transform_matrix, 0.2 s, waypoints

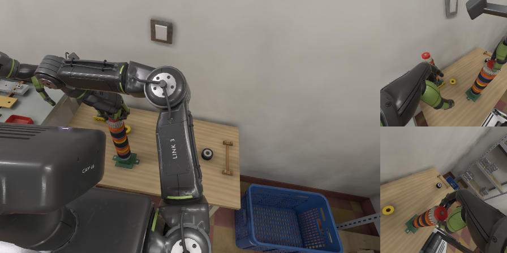R 389 65 328, 1 0 -100, 28 -96 0, 30, tips 11 22 124, 24 68 125, 6 67 125, -10 42 56, -22 42 51. L 437 261 337, -17 -47 -87, -94 35 0, 48, tips 15 -4 125, 15 -90 126, 6 -43 74, -10 -41 66, -22 -39 59. Base. Camera -17 -174 868, 61 -3 -79, 11 -99 13
right matrix: 0.959 0.282 0.007 0.389 0.282 -0.959 0.001 0.065 0.007 0.001 -1.000 0.328; gripper: 0.030; thumb: 0.011 0.022 0.124; index: 0.024 0.068 0.125; middle: 0.006 0.067 0.125; ring: -0.010 0.042 0.056; little: -0.022 0.042 0.051
left matrix: -0.299 -0.939 -0.173 0.437 -0.814 0.345 -0.467 0.261 0.498 0.001 -0.867 0.337; gripper: 0.048; thumb: 0.015 -0.004 0.125; index: 0.015 -0.090 0.126; middle: 0.006 -0.043 0.074; ring: -0.010 -0.041 0.066; little: -0.022 -0.039 0.059
base: 0.000 0.000 0.000

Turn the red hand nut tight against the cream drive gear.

right matrix: 0.975 0.223 0.006 0.389 0.223 -0.975 -0.001 0.066 0.005 0.002 -1.000 0.329; gripper: 0.015; thumb: 0.026 0.051 0.115; index: 0.021 0.051 0.120; middle: 0.006 0.056 0.120; ring: -0.011 0.043 0.056; little: -0.021 0.041 0.052
left gripper: 0.047; middle: 0.006 -0.044 0.073; little: -0.021 -0.040 0.059
